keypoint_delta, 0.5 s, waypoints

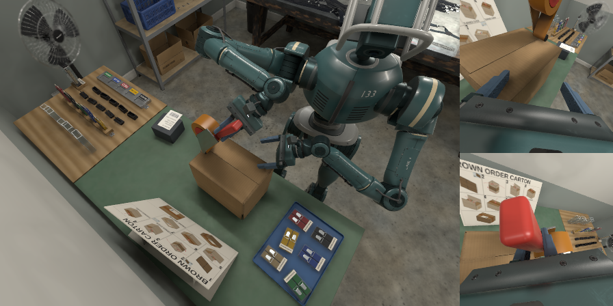R -44 567 419, -77 57 -28, -62 -59 51, 22. L 102 743 455, -89 42 15, 17 1 99, 105. Base. Camera 1830, -3 85 52, 100 3 0

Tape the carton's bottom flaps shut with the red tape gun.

R497502500491491508516516488 L499515499501501501501504501 B500500500
